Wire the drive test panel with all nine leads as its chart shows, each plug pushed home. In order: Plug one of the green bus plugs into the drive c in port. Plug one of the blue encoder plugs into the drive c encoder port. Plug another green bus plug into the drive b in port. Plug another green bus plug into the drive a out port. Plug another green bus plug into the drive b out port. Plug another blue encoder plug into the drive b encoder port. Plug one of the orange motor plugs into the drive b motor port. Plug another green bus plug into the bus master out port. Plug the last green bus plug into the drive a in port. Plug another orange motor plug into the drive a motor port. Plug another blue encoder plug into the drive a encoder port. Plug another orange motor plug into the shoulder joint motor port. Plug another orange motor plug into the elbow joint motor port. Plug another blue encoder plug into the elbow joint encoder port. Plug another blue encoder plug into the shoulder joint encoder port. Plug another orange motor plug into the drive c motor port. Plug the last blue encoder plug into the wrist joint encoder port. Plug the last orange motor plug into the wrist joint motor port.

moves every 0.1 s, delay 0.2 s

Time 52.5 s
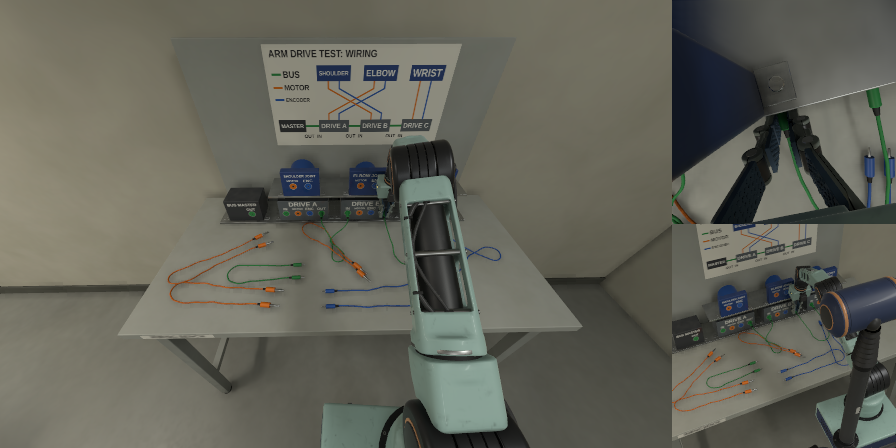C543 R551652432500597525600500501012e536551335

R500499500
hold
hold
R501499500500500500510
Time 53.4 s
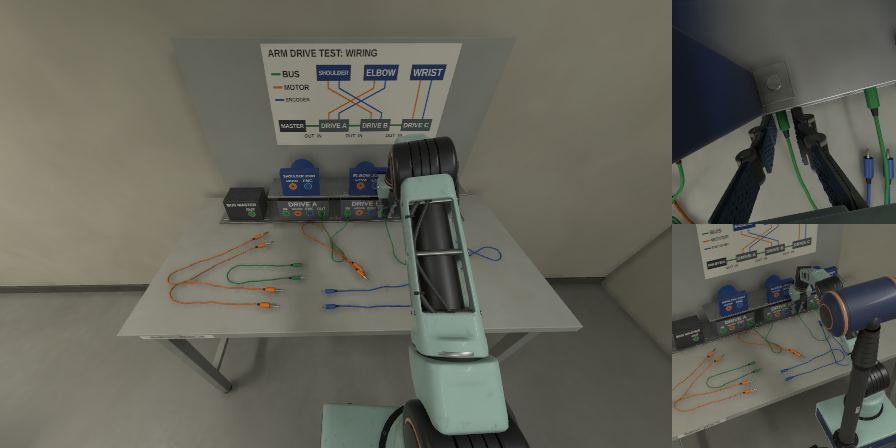C543 R552651432500597526600500501022e536550334

R506484483500501500500
R514476472500503500500
R525477465501506500500
R535484462501508500500
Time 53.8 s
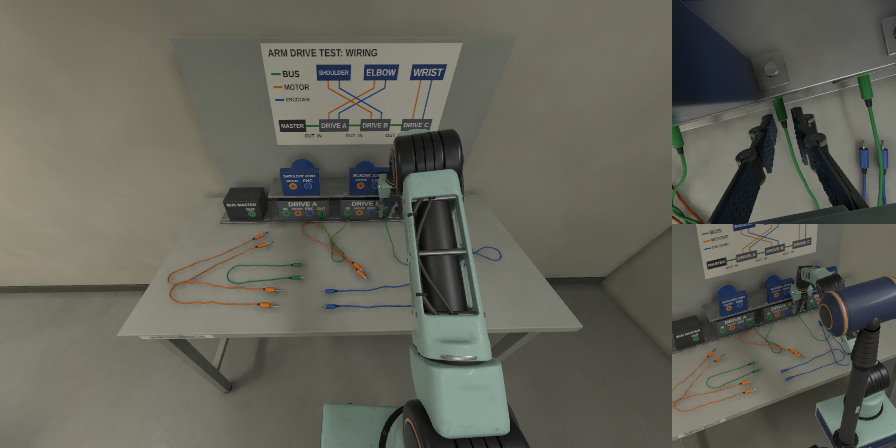C543 R552648428500597526600500500022e536545331

R541496464500509500500e510479481
R542507470500508500500e511489489
R532515480500506500500
R519517489
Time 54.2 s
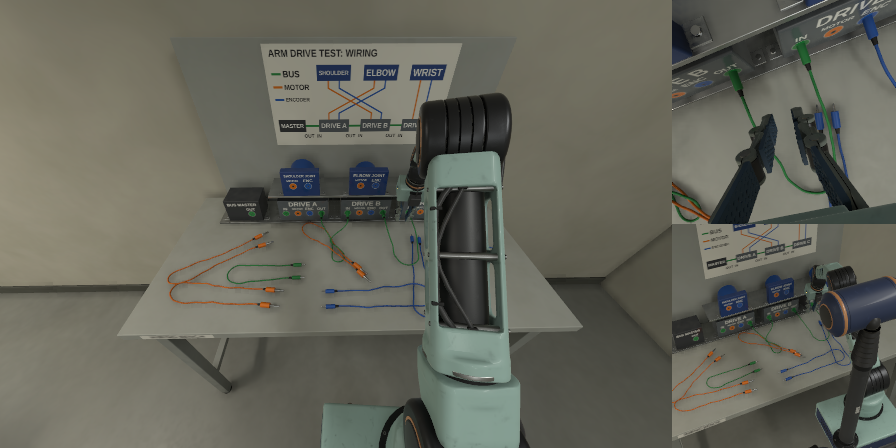C543 R566641412503596528599500489022e540531320

R507513496
R502506499
hold
hold
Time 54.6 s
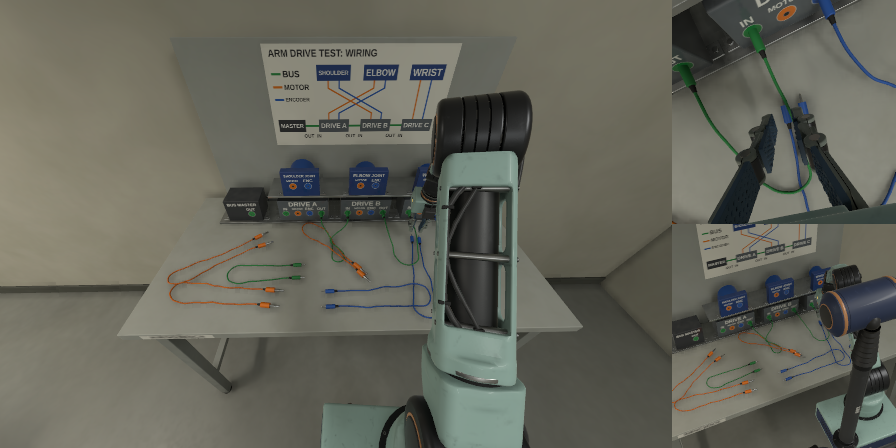C543 R576647406504596528599500484022e544531320

hold
R507498499
R513498497
R515500497
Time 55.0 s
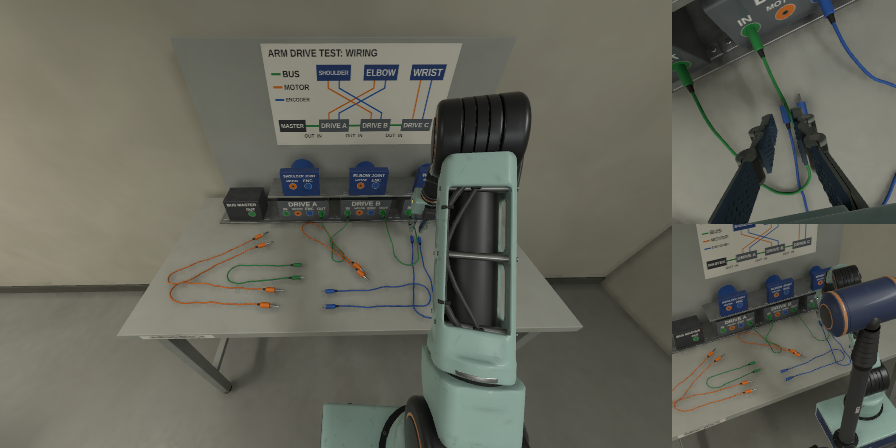C543 R576648406505596528599500484022e544531320

R512502497500501500500
R508502498
hold
hold
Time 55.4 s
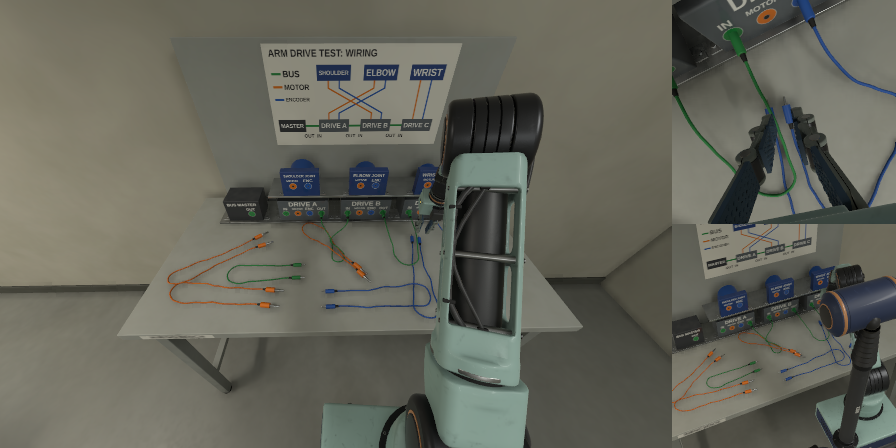C543 R582648404505596528599500483022e547531319

hold
R504508499500499500496
R508516498
R507522498
R502522499501500500500
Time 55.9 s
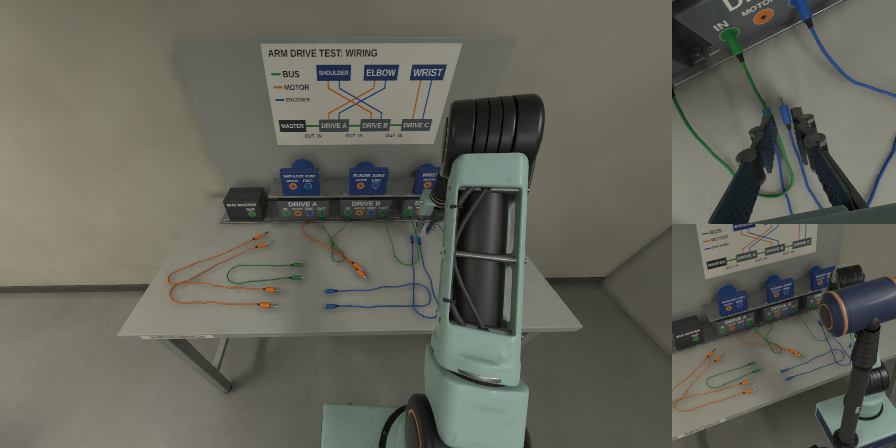C543 R583649404505596528599500483019e548532320

R498515500
R497506500
R495501500
R494500501
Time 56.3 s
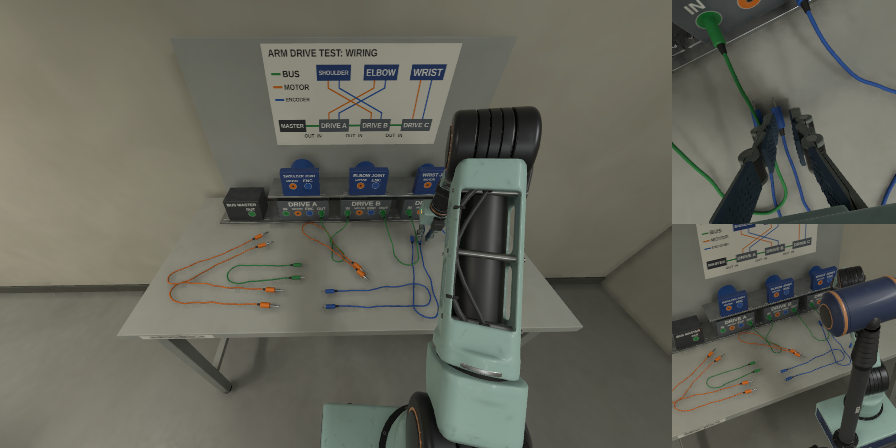C543 R584658404504596529599500484018e551535323

R497504501
R499508500
R500509500
R500507500500500500482
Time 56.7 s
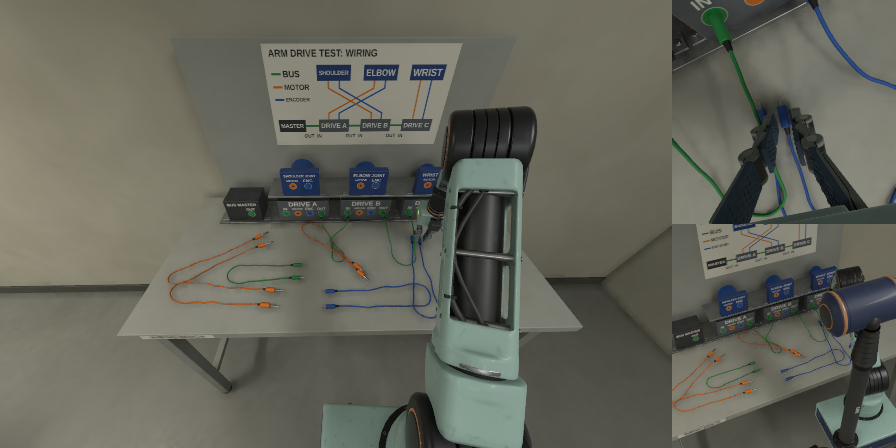C543 R582658404505596529599500484018e550536323

R499505500
R498504500
hold
hold
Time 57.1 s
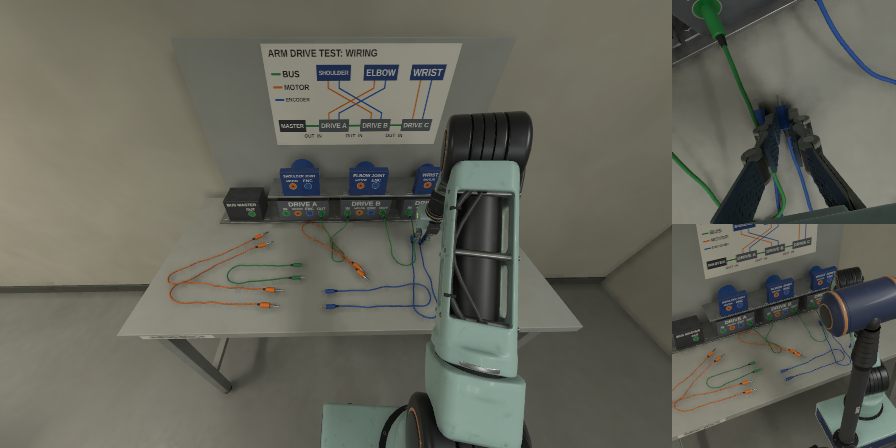C543 R582661404505596529599500484013e550537324

R498496500
R497487501
R493471503
R485460504500499500500
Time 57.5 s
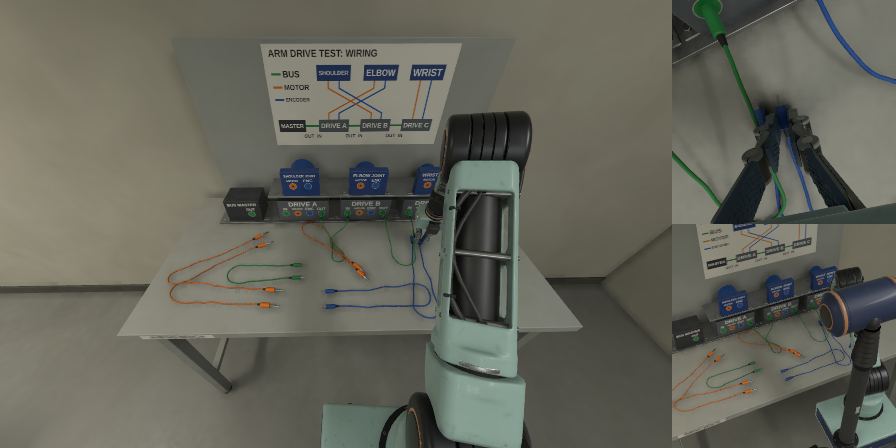C543 R582661404505596529599500484012e550537324

R471463507499497500500
R458472510499496500500
R450483513499495500500
R446491515500494500500
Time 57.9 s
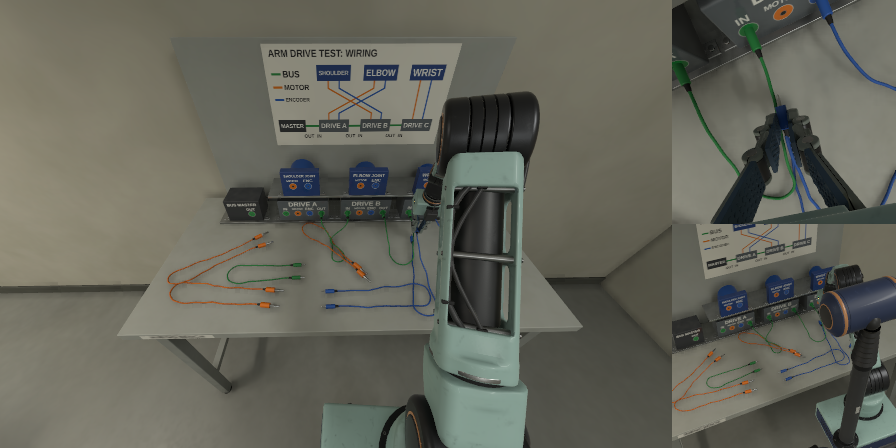C543 R575646406504596529599500486012e544530319

R447501517500493500500
R450508520500493501500
R460517523500495501500
R472524525501496501500
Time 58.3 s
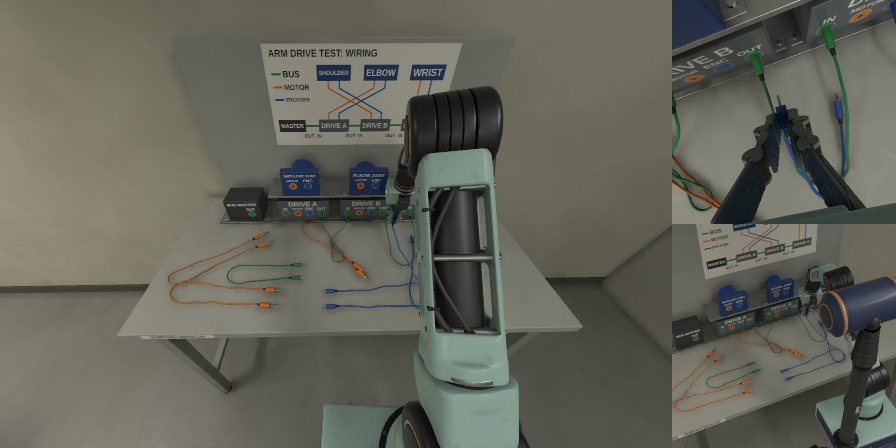C543 R552642413502596528600500495012e534530319

R485522520
R495516512
R500507505
R501502502
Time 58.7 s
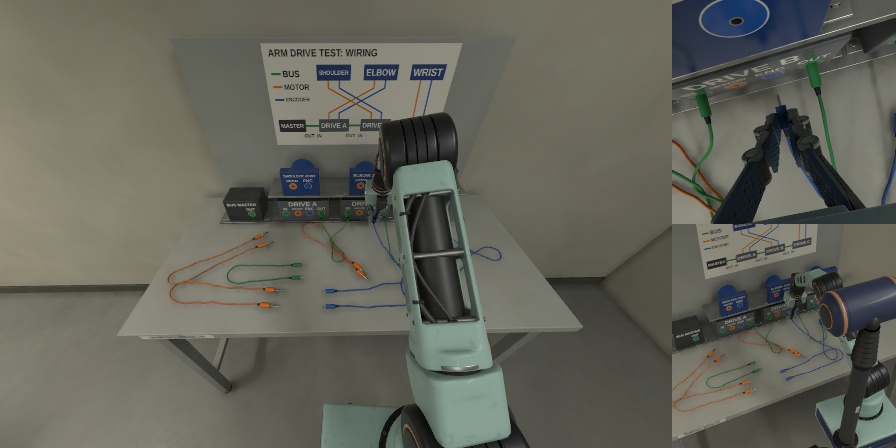C543 R539651422499596528600500501012e529540327

hold
hold
R501498502500500499500
R501496505
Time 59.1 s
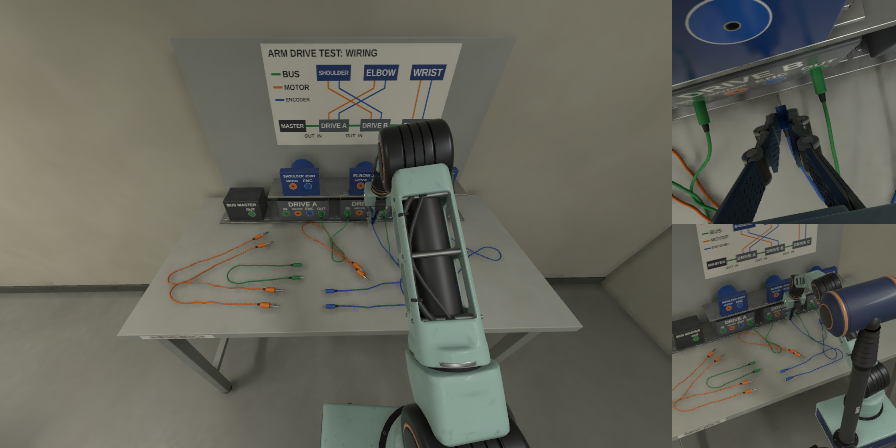C543 R539653424499596529600501501012e530542328

R500497507
R500500508
R500500507
R500500507
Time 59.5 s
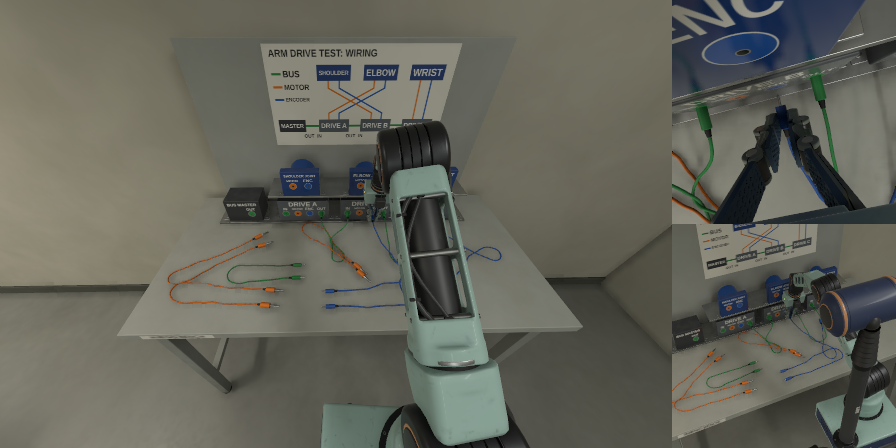C543 R539651426500596528600500501012e529543329

R500500506
R500500506
R500500504
hold
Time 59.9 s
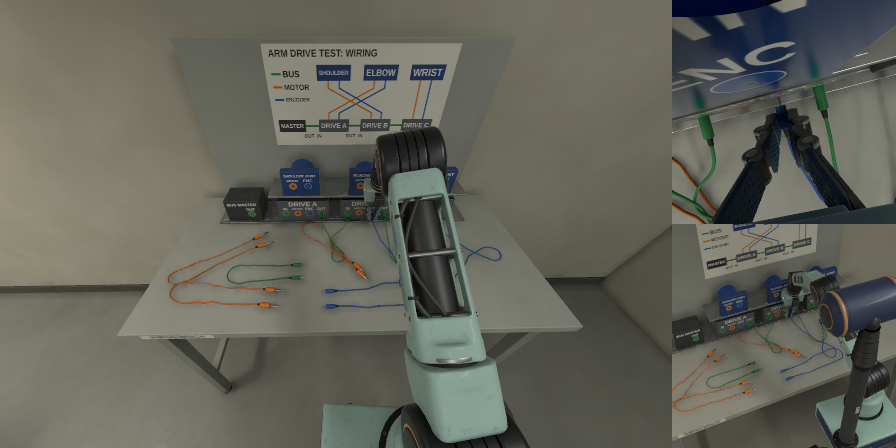C543 R539652429500596528600500501012e529545331

hold
R500500505
R500500507
R500500508
R500500507
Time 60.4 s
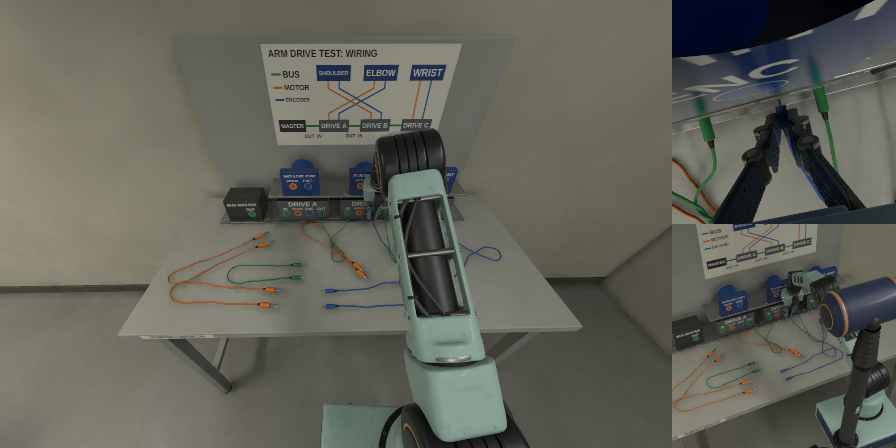C543 R539652430500596528600500501012e530546332

R500500509
R500500510
R500500511
R500499510
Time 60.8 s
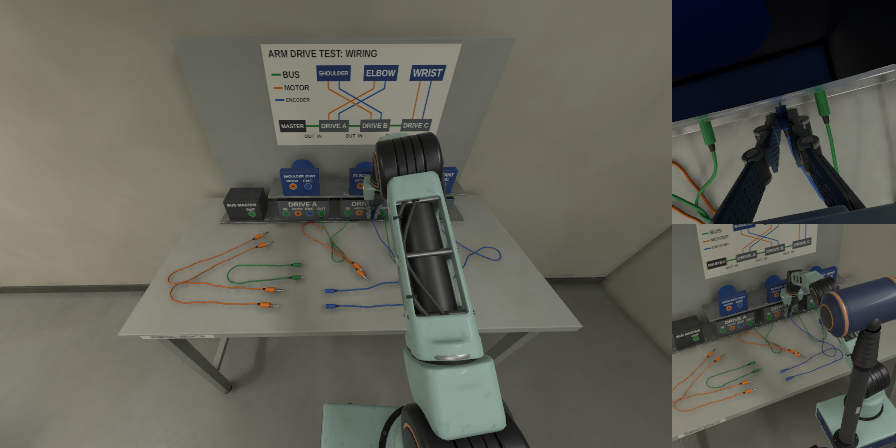C543 R539652431500596527600500501012e530548333

R500499508
R500499507
R500499504
R500499500e496494496
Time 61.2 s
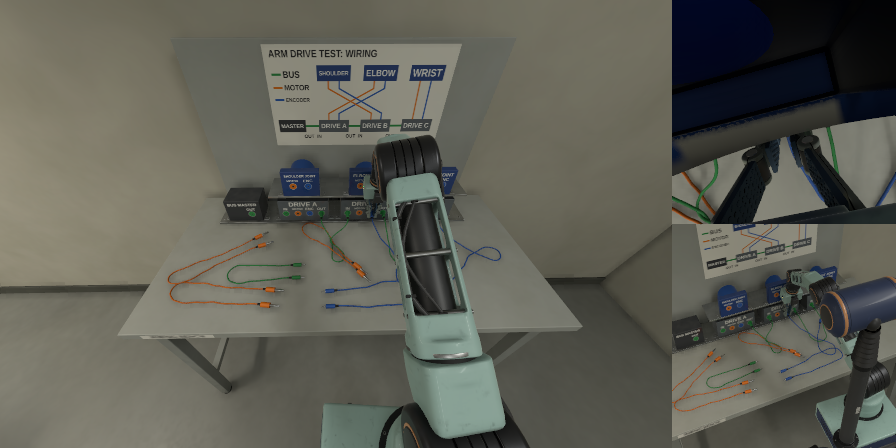C543 R539652432500596526600500501012e530549334

R500499499
hold
hold
R500499500500500500510
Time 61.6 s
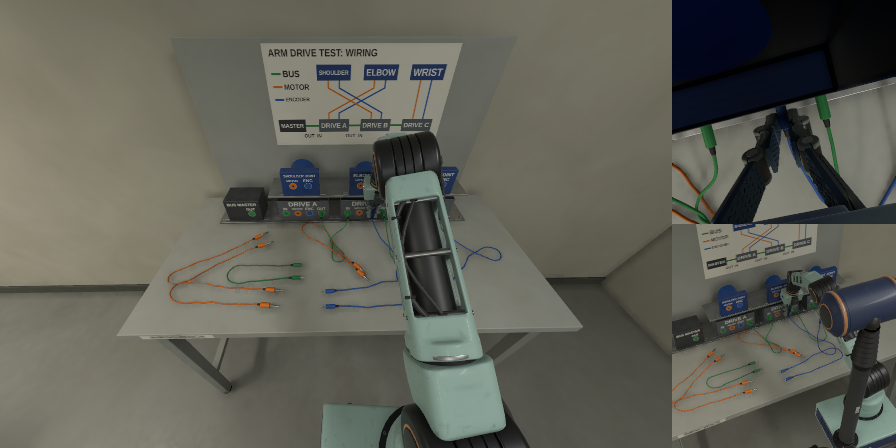C543 R539652431500596529600500501012e529547332

hold
hold
hold
R500500498500500500503
R500495493
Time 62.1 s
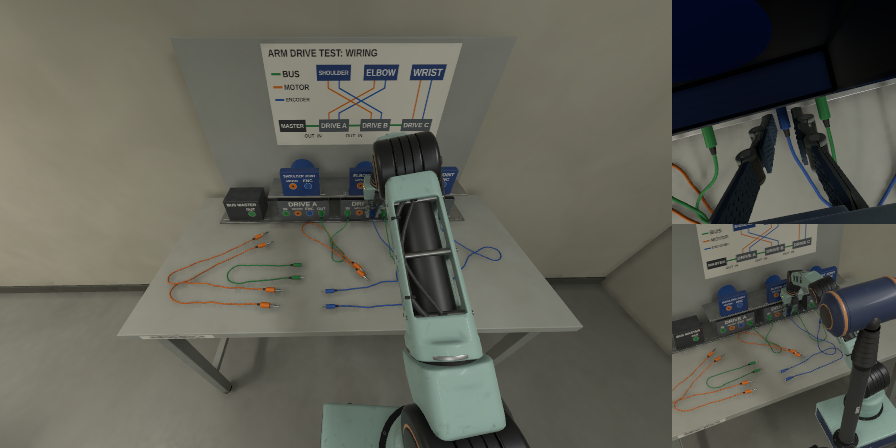C543 R539651431500596529600500501022e529547332

R501489485499501500500
R504481471498507501500
R508477458496516503500
R511478450494529505500
